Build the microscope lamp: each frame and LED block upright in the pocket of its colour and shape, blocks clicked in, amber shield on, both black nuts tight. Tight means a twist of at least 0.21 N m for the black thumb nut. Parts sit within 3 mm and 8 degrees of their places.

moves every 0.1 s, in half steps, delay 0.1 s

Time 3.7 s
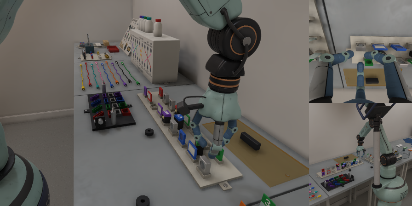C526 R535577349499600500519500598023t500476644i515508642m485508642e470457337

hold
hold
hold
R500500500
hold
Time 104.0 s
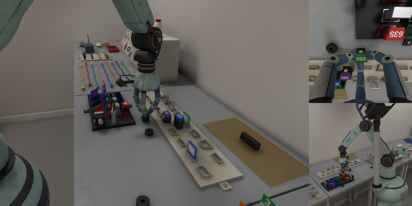C526 R493587413500600500520500598020t500480646i518511646m489507646e458460367

R490414510499500502500t500516492i479486487m519489487
R470424531t500519491i476484485m522488485
R451448553498500504500t500521489i474483483m524486482
R436474568t500522488i473482481m525486481
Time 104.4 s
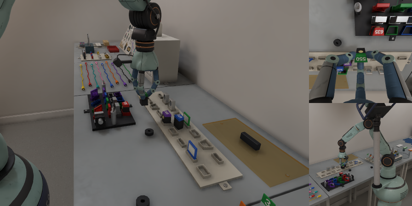C526 R490570416499600500520500598020t500480646i519511646m489506646e451453361

R432494572500500504500
R433514571500500504500
R438530565500500504500
R460554542
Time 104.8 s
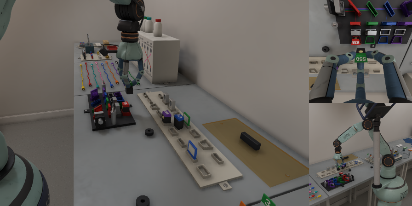C526 R476568431497600499520502598020t500481646i518511646m489506645e447455368

R483568518
R498550504
R501524498
R501508498t500519490i475483484m522488485
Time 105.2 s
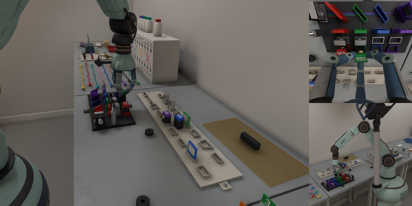C526 R470579437496600498520503598020t500481646i519511646m489506645e448461376

Rt500515493i480486488m517491489
R500500500
hold
hold
R500508500499502502500t500523487i472482480m525487481
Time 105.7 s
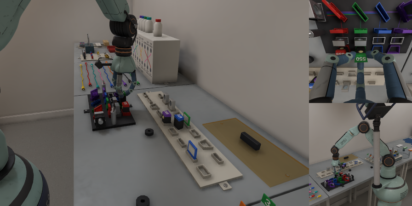C526 R470580437496600499520502598020t500480646i519511646m489507646e448461377

R501518498501504503500t500525486i470480478m528485479
R501520498i469480477m528485478
R500516500t500525486
R498514499
